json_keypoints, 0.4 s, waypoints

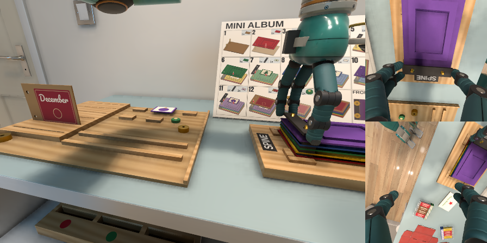R 422 -194 1030, 0 0 -100, 75 66 0, 114, tips 0 -66 145, 12 65 147, -12 65 147. L 511 10 926, 1 -1 -100, -96 -29 -1, 95, tips 0 59 146, 12 -53 147, -12 -52 147. Base. Head 30 21. Camera 185 46 1021, 81 47 -36, 50 -87 0
{"right": {"points": [421.6, -194.4, 1149.7, 371.9, -238.3, 1029.5, 472.2, -149.9, 1030.0], "thumb": [0.0, -65.9, 145.4], "index": [11.5, 65.2, 146.9], "middle": [-11.5, 64.7, 146.9]}, "left": {"points": [508.9, 10.9, 1045.8, 455.7, -6.5, 925.1, 565.4, 26.7, 926.5], "thumb": [0.0, 59.1, 145.6], "index": [11.5, -53.1, 146.6], "middle": [-11.5, -52.0, 146.7]}, "base": [0.0, 0.0, 0.000], "head": [0.523, 0.365]}

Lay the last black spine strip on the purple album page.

{"right": {"points": [421.7, -194.5, 1149.6, 371.6, -238.6, 1029.4, 472.5, -149.8, 1029.9], "thumb": [0.0, -66.3, 145.5], "index": [11.5, 64.8, 146.8], "middle": [-11.5, 64.4, 146.8]}, "left": {"points": [508.8, 11.2, 1041.4, 462.8, -4.2, 920.8, 558.4, 24.7, 922.0], "thumb": [0.0, 49.5, 146.1], "index": [11.5, -44.8, 146.9], "middle": [-11.5, -45.9, 147.0]}, "base": [0.0, 0.2, 0.000], "head": [0.524, 0.364]}
